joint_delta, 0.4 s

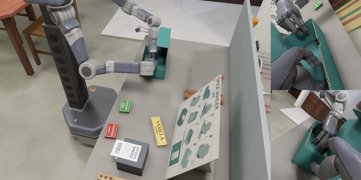R joints 31 40 -39 63 77 -94 -87, 496 -128 50, -1 28 -96, -7 96 28, 9, tips 15 40 121, 24 64 125, 6 64 124, -10 43 56, -22 42 50. L joints 34 47 -77 79 69 -62 -42, 484 28 18, 2 0 -100, -24 97 -1, 39, tips 14 -18 125, 24 -72 126, 6 -71 126, -10 -41 66, -22 -39 60. Torso joints 587. Base. Camera 699 -1132 942, -19 67 -72, 97 26 -1

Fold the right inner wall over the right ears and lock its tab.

R490497490483479517493499t500498502i500498500m500497499r500501500l500500500 L501487495478503509478507t503505501i500498500m500501499r500500500l500500500 T498 B500500500
